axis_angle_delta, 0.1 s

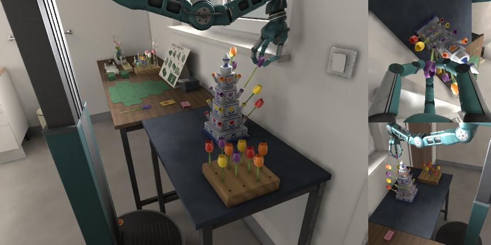R 641 -12 364, -22 32 -92, -54 75 39, 26, tips 0 -20 152, 19 11 152, -19 11 152. Base. Camera 138 -882 608, 18 87 -46, 97 -23 -7

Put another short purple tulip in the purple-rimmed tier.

position: -0.5 0.3 -1.1; rotation: -0.31 0.87 0.39 1.1; gripper: 1.1; thumb: 0.0 0.1 0.0; index: -0.3 -0.2 -0.1; middle: 0.2 -0.2 -0.1
base: 0.0 0.0 0.0
